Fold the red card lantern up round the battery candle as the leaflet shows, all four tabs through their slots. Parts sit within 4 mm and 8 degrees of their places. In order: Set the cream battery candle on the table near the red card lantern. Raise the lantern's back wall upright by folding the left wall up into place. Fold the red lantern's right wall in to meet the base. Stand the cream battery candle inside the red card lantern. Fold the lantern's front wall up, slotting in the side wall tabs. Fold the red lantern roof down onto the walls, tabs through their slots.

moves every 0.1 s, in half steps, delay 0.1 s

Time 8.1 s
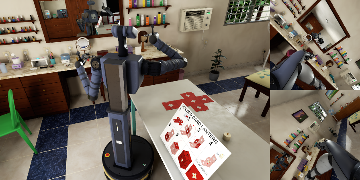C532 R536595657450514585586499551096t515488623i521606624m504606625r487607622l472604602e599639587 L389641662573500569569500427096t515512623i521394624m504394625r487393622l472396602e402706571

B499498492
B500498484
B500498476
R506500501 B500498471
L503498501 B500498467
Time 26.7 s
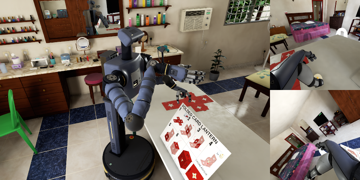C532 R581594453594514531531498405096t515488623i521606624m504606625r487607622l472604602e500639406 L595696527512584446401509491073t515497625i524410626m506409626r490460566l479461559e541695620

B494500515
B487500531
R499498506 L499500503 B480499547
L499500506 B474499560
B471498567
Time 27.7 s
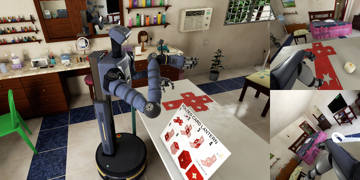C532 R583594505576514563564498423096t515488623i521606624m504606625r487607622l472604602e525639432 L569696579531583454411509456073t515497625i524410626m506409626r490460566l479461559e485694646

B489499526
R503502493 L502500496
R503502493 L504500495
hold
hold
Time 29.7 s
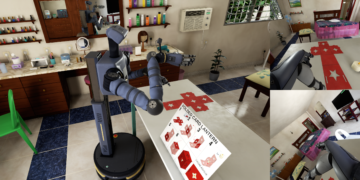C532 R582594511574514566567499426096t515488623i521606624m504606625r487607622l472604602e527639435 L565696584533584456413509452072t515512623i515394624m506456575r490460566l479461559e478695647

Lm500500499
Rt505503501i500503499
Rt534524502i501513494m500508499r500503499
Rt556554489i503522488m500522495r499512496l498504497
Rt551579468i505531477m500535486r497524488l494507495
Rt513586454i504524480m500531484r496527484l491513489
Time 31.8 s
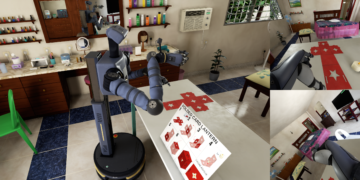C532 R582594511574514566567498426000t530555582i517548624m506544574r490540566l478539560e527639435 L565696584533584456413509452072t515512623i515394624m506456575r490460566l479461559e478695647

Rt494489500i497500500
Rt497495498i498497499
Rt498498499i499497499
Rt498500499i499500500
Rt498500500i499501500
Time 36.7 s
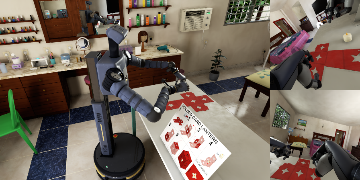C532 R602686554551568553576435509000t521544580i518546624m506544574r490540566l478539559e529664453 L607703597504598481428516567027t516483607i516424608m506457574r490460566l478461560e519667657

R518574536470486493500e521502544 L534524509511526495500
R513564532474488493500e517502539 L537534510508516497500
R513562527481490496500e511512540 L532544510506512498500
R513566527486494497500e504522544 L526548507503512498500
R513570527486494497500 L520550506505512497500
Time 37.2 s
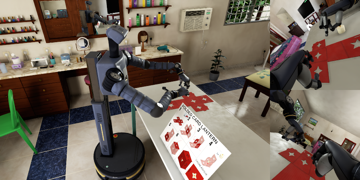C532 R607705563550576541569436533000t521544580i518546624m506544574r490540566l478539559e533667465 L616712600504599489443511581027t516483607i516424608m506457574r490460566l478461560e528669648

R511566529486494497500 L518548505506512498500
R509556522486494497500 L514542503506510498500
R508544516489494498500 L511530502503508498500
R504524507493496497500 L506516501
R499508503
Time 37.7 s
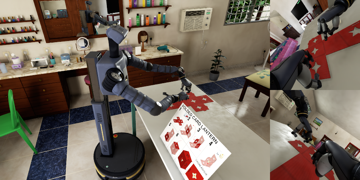C532 R610720569551579535565438544000t521544580i518546624m506544574r490540566l478539559e532672475 L620723602504600492451509587027t516483607i516424608m506457574r490460566l478461560e532670641

hold
hold
hold
hold
R500514500 L490514506504500502500
R498528501 L481526515507502503500
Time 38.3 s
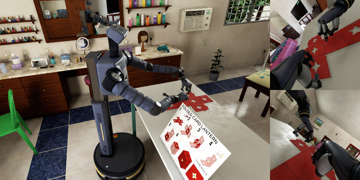C532 R610721569551579535565438545000t521544580i518546624m506544574r490540566l478539559e531673475 L620723602504600492451509587027t516483607i516424608m506457574r490460566l478461560e532670641

R497528502e494512513 L479528516507502503500
R499518503e498504511 L483522511507500503500
R500514500500502500500e495508508 L488518507
R499516498e494512506 L495512503
R500514500e494510506 L498510501
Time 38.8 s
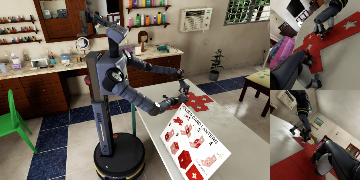C532 R609727569551579535565438544000t521544580i518547624m506544574r490540566l478539559e530676478 L616730605502600497451503587027t516483607i516424608m506457574r490460566l478461560e529672643

R500516500e493510507 L500510500
R502518499i499501500e494508506 L502508499
R502516499i499501500e496506505
R502516499i500501500e497506502
Ri499502501e498506504
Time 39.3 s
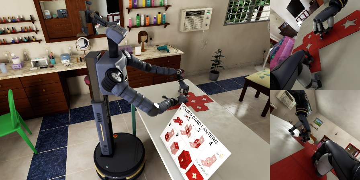C532 R609727569552578535565437544000t521544580i517548624m506544574r490540566l478539559e529677478 L615731605502600497451503587027t516483606i516424607m506457574r490460566l478461560e529672642

Ri500501500
Ri499502501 Li500499501
hold
L504504495
Ri500501500 L505504490
L506504487
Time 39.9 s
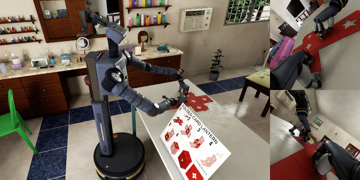C532 R609727569552578535565437544000t521544580i517549625m506544574r490540566l478539559e529677478 L616731604502600497451503587027t516483606i516425607m506457574r490460566l478461560e530673642

L505504490
L506496494494500499500i499498501
Ri499502501 L505486497491500496500
L505478497492500495500i500499500
Ri500501500 L504472495t500498499i500501499
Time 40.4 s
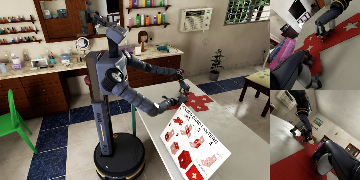C532 R609727569552578535565438544000t521544580i517550625m506544574r490540566l478539559e529677478 L616728602504600493451508587029t516484607i516423608m506457574r490460566l478461560e529673643

L505468492
L507464489t501498499
Ri500497499 L506462484496500500500
L507464481491500496500
L507468481486500492500
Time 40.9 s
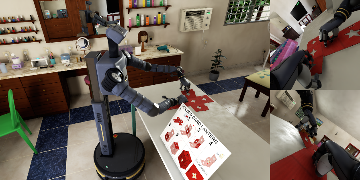C532 R609727569552578535565437544000t521544580i517550625m506544574r490540566l478539559e529677478 L617718600506599490452512587028t516483606i516424607m506457574r490460566l478461560e529671644

L505470482482500490500
L505474482478500488500
Ri500496499 L506478484475500487500
L506480487473500487500
L504480488472500485500t500501500
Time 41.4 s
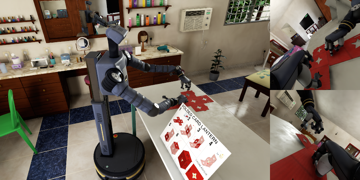C532 R609727569552578535565437544000t521544580i517550625m506544574r490540566l478539559e529677478 L618711594517594470455534582026t516482606i516424607m506457574r490460566l478461560e525674645

Ri501496498 L504482488473500487500
Ri501496498 L506484487475500487500
Ri501495498 L506488487479500490500
L506492487483500492500
L511502491
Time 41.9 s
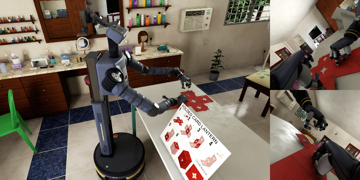C532 R609727569552578535565437544000t521544580i517550625m506544574r490540566l478539559e529677478 L619706590527583452460556573027t516482606i516424607m506457574r490460566l478461560e522680642

Ri501494498 L517514497501500502500
Ri501493498 L534520502511500507500
Ri501492497 L548520505518500510500
Ri501493498 L535514504514500508500
Ri501494498 L514506500
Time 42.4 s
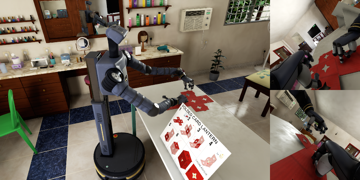C532 R610727569552578535565437544000t521544580i517548625m506544574r490540566l478539559e529677478 L627710591523588458457547577027t516482606i516424607m506457574r490460566l478461560e531676637

L503502501
Le500494507
hold
hold
L490510521505500504500
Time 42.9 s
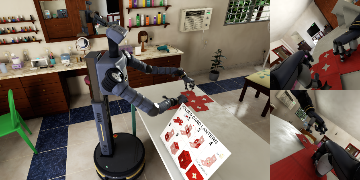C532 R610727569552578535565437544000t521544580i517548625m506544574r490540566l478539559e529677478 L627710591523588459457547577027t516482606i516424607m506457574r490460566l478461560e531675637

L477516543510500505500
L468524558511500507500
L465530557511500507500
L471542540508500505500
L480550520
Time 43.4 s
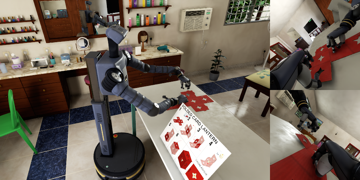C532 R609727569552578535565437544000t521544580i517548625m506544574r490540566l478539559e529677478 L618716603519593467455538581027t516482606i516424607m506457574r490460566l478461560e524675645

L488548507
L495540503
L497532499
L501530497
L504520491
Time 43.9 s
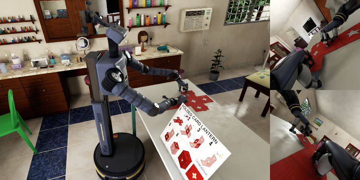C532 R609727569552578535565437544000t521544580i517548625m506544574r490540566l478539559e529677478 L616727604518593467455538581027t516482606i516424607m506457574r490460566l478461560e523679643

L506508487
L508500486
L509498487497500499500
L511490488
L515478486501500502500
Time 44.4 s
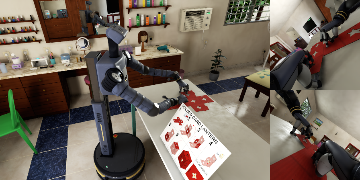C532 R609727569552578535565437544000t521544580i517548625m506544574r490540566l478539559e529677478 L618726601519592466455539581027t516482606i516424607m506457574r490460566l478461560e524679641

L518468487
L519466488
L519468485
L522468482
L522470479
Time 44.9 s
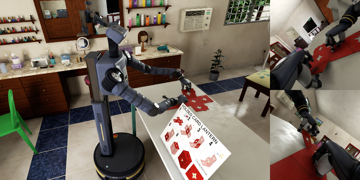C532 R609727569552578535565437544000t521544580i517548625m506544574r490540566l478539559e529677478 L622717597518593467455538581027t516482606i516424607m506457574r490460566l478461560e528676640

L523472476
L523474473t499500500
L521478473
L514488481
hold
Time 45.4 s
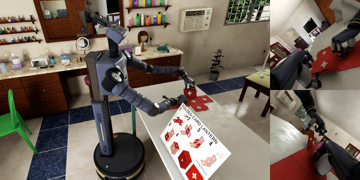C532 R609727569552578535565437544000t521544580i517548625m506544574r490540566l478539559e529677478 L627711590518593467455538581027t516483606i516424607m506457574r490460566l478461560e533673637

hold
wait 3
L504504500t501500500
hold
L504504500
hold
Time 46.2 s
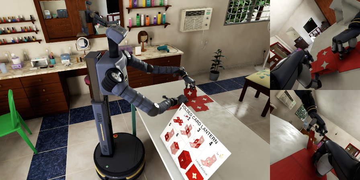C532 R610727569552578535565437544000t521544580i517548625m506544574r490540566l478539559e529677478 L628711590518593467455538581027t516483606i516424607m506457574r490460566l478461560e533673636

hold
L508502502502502496500i501504500
L517502504504502491500i501505500
L520504506504500488500i500505500
L521504508504500488500i500505500
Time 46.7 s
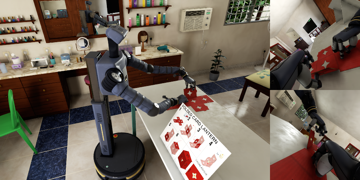C532 R610727569552578535565437544000t521544580i517548625m506544574r490540566l478539559e529677478 L630711591522592468457538582025t517483606i517428607m506457574r490460566l478461560e534673635

L521504508505500490500i500504500
L520504506505500490500i500505500
L520504506504502488500i500505500
L520502506504502488500i500505500
L520502506505500490500i500505500
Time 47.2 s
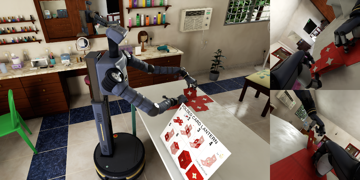C532 R609727569552578535565437544000t521544580i517548625m506544574r490540566l478539559e529677478 L635711593532591472462539584022t517483606i518435608m506457574r490460566l478461560e536672633

L520504506505500490500i500505500
L520504506504500488500i500505500
L520504506502500489500i501505500
L520504506502502489500i501505500
L520504506505502490500i501505500
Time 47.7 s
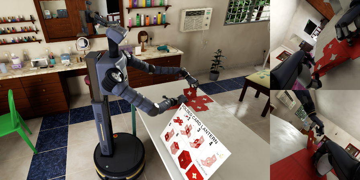C532 R609727569552578535565437544000t521544580i517548625m506544574r490540566l478539559e529677478 L640712595541588475467539586018t517483606i519442608m506457574r490460566l478461560e538671630

L519504504505500490500i500505500
L517504504504500491500t500499500i500500499
Lt499496499i500502498m500500499r500500499l501500499
Lt500492498i501505496m500500497r500500497l501500497
L503502501t501489498i502509495
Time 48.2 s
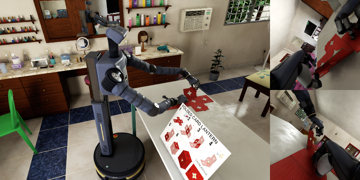C532 R610727569552578535565437544000t521544580i517548625m506544574r490540566l478539559e529677478 L644712596547585478470539587013t516480606i519447607m506457573r490460565l479461559e539670628

Lt501491498m500500497r500500497l501500497
Lt501491498i501508497m500500497r500500497l501500497
Lt501490498i501508498m500500497r500500497
Lt501491498m500500497r500500497l500500498
Lt501491496i502509495m500500497r500499497l500500498
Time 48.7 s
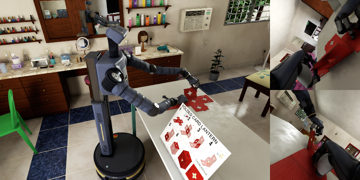C532 R609727569552578535565437544000t521544580i517548625m506544574r490540566l478539559e529677478 L644712596547585478470539587000t517468606i520454605m506457568r490460560l479461554e539670628

Li502510493m500500497l500499498
Ri501494497 Lm500500497r500499498
L500500500501504502500i502510492m500499498l500499499
L492488498500510504500
Ri500497499 L480476494500514507500m500499499r499499499l500499499
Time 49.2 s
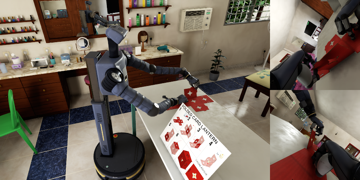C532 R609727569552578535565437544000t521544580i517549624m506544574r490540566l478539559e529677478 L643711596546586477472539588000t517466607i520454606m506456564r490459557l479460552e540669629

Ri501493498 L469466491502520511500e499482524
Ri500497499 L458462489504524514500
Ri501494498 L448462485506524517500r500498499l500499499
Ri501493497 L439464482511524517500
Ri501494498 L432470479513522518500
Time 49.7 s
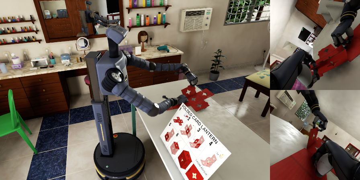C532 R610727569552578535565437544000t521544580i517547624m506544574r490540566l478539559e529677478 L631701592531591472485533593000t518466607i520453607m506455563r490457556l478458551e538666636

Ri501495498 L427480478517520520500
L424490477520516520500
L424500477521512518500
Ri501495498 L428508477521506518500
L434516478518502517500
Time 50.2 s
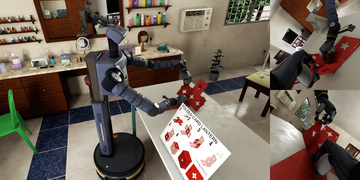C532 R610727569552578535565437544000t521544580i518547624m506544574r490540566l478539559e529677478 L610697586513598485496515599000t518466607i520453606m506455563r490457556l478458550e534665643

L442522480515498516500e486500519
L452524481513494513500
L466522484511492510500
L478518481507486507500t500494496i503511491
L492510479503476505500
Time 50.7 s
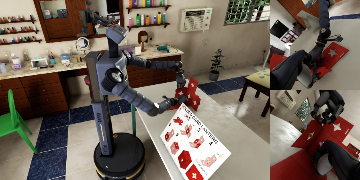C532 R610727569552578535565437544000t521544580i518547624m506544574r490540566l478539559e529677478 L596702581501600498490502600000t518466606i520453606m506455563r490457556l478458550e530666647

Ri500496498 L499506479501472502500
Ri500497498 L504504483501476502500
L505502490501484502500
Ri500498499 L504502495i503512490
hold
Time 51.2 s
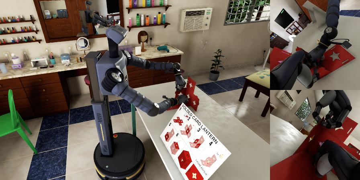C532 R610727569552578535565437544000t521544580i517547624m506544574r490540566l478539559e529677478 L596703577500600500471500596000t518466607i520453606m506455563r490457556l478458550e529667647

Ri500499499 L502502499500500500500
Ri500499499
Ri500500499 L499504498500498500500t500489492i504517484l500500501
Ri499500500 L491506494501494502500t501485490i505519481
Ri499501500 L490510492501494502500t501484490
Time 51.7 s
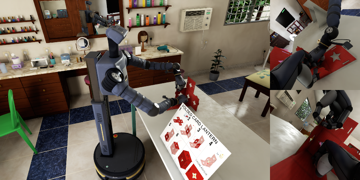C532 R609727569552578535565437544000t521544580i517547624m506544574r490540566l478539559e529677478 L595703577500600500469500595000t518466607i520453606m506455563r490457556l478458551e529668648

Ri499502500 L497512495500496500500t501483489
R497502495i499503500 L502512499l501500500
R490476488i499503501
R487450480i499503500
R487434473i500501500
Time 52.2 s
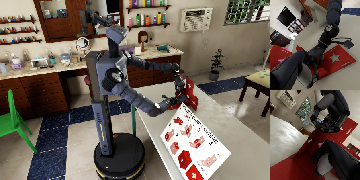C532 R607722567552578534565438544000t521544580i517549625m506544574r490540566l478539559e530673472 L594704576501600500468501595000t517466607i520453606m506455563r490457556l478458551e528669648

R494434468497502507500i500499500e526434451
R508440464492506514500e536414463
R522440456488510522500e541392472
R530432443487512527500e539374475
R535424435485514528500e532356480
